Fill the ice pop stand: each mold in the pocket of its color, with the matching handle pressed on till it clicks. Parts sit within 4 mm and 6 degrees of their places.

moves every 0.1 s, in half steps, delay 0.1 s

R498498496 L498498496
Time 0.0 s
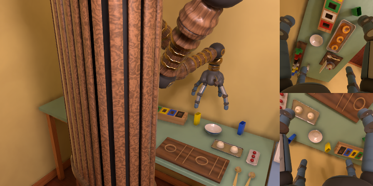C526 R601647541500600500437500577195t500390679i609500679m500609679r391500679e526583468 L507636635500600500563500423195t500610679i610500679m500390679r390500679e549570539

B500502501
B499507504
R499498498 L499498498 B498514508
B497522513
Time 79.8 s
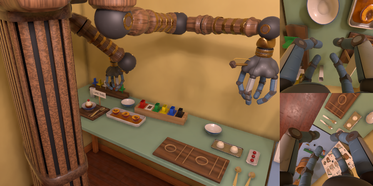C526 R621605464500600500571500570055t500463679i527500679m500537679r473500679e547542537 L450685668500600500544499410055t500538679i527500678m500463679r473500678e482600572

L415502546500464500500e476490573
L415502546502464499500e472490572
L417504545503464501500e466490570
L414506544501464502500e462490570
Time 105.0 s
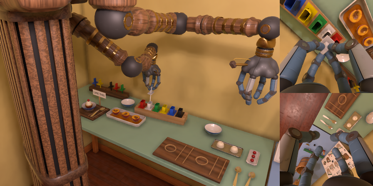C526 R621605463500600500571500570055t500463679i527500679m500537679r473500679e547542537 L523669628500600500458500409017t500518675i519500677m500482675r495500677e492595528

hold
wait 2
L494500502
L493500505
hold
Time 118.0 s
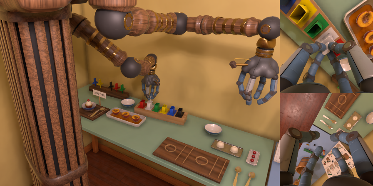C526 R621605463500600500571500570055t500463679i527500679m500537679r473500679e547542537 L523687629500600500464500407021t500520680i514500680m500479680r486500681e491597531

Lt500478487i472500480m500530481r530500479
Lt500468478i458500464m500544465r544500463
Lt500466475i455500460m500547461r547500458
hold
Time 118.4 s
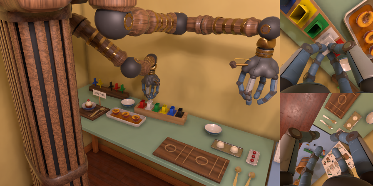C526 R621605463500600500571500570055t500463679i527500679m500537679r473500679e547542537 L523687629500600500464500407017t500517678i512500678m500481679r488500679e491597531

L495500498501504497500
L495504498500506496500i456501461
L495516498498504496500
L496526500
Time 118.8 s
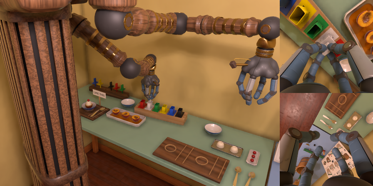C526 R621605463500600500571500570055t500463679i527500679m500537679r473500679e547542537 L523688629502600500461501408016t500517678i512500678m500481679r488500679e490598531

L496538500
L496546500
L494524500
L494502500
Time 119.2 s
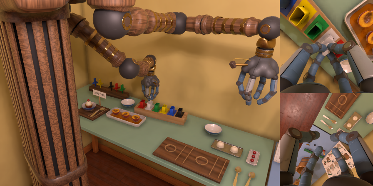C526 R620605463500600500571500570055t500463679i527500679m500537679r473500679e547542537 L523688629502600501461502408016t500517678i512500678m500481678r488500678e489599532

L496498502
hold
hold
hold
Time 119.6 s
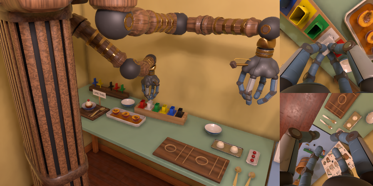C526 R621605464500600500571500570055t500463679i527500679m500537679r473500679e547542537 L523688629502600500461501408016t500517678i512500678m500481678r488500678e490599531

Lt500487491i476500482m500525483r526500481
L496500500t500511500i509500501m500492500r491500501
Lt500512498
Lt500514499i509498501m500491500r491498501
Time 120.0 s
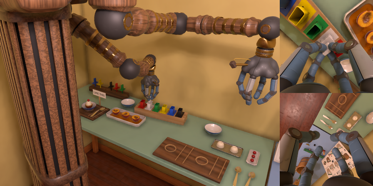C526 R621605463500600500571500570055t500463679i527500679m500537679r473500679e547542537 L522688629502600500461501408028t500525677i517500678m500478677r483501678e489599531

Lt500503501i507499500m500494501r493499500
Lt500496502i502500500m500499501r498500500
Lt500493501i499501500m500502501r501500500
Lt500496501i498501501
